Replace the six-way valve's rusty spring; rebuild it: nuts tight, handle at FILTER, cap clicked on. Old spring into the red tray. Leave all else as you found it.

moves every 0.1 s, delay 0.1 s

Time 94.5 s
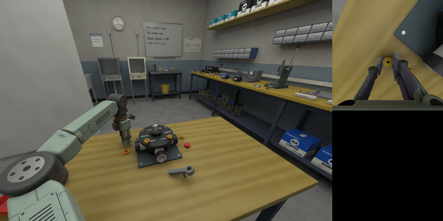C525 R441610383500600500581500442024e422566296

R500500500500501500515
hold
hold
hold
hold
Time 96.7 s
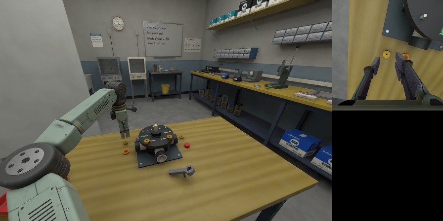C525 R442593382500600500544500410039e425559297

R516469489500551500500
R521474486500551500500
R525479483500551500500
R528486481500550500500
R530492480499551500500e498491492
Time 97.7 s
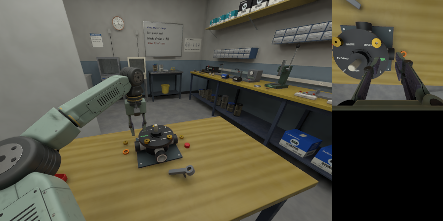C525 R468578365500600501403500477039e425550292

R528513481499541500500
R518518488499526500500
R507518496
R500514500
R499510500500500499476
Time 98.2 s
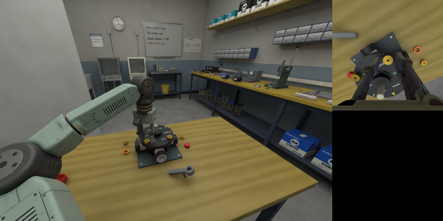C525 R478585358500600500403499525039e423554293

hold
hold
R500500500
hold
hold
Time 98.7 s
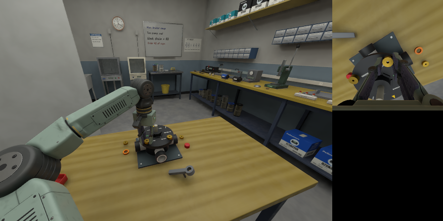C525 R477587358500600500403500525024e423556293

hold
hold
hold
hold
R500500500500494500500
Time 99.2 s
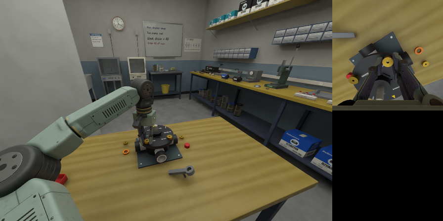C525 R477587358500600500403500525024e423556293

R500500500500486500500
R500500500499468500500
R500500500499452500500
R500500500500443500500
R500500500500441500500
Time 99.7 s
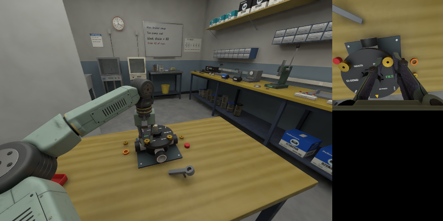C525 R477587359500600500403500475023e423552291

R500500500500441500500e505478489
R500500500500441500500e504485493
R500500500500441500500e502493496
R500500500500442500500e499503501
R500500500500442500500e500499500
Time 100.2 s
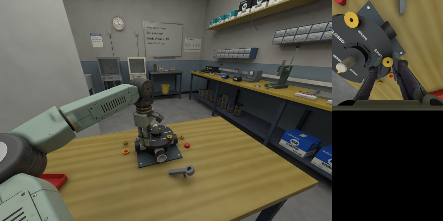C525 R477587359500600500473500404023e425544287

R500500500500441500500e499502501
R500500500500442500500
R500500500500442500500e500501501
R500500500500441500500e500502501
R500500500500442500500e499504502
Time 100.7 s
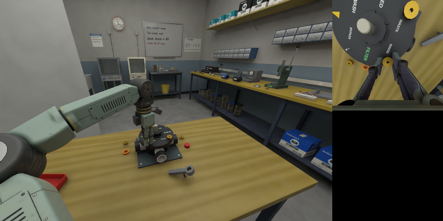C525 R477587358500600500570500428023e424544287

R500500500500442500500e500499499
R500500500500441500500e500500500
R500500500500441500500e501498499
R500500500500441500500e500500500
R500500500500441500500e499503501
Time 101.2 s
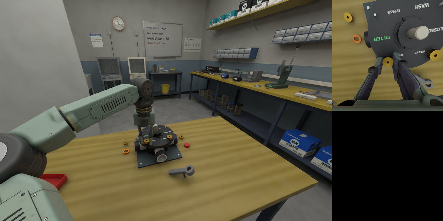C525 R477587358500600500599500513023e424544287

R500500500500442500500e499501500
R500500500500441500500e500500500
R500500500500441500500e500498499
R500500500500441500500e500500500
R500500500500442500500e500499499
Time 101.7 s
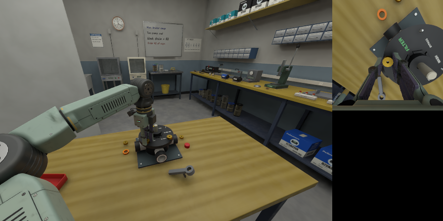C525 R477587358500600500530500595023e424545287

R500500500500450500500
R500500500500462500500
R499500500500477500500
hold
hold
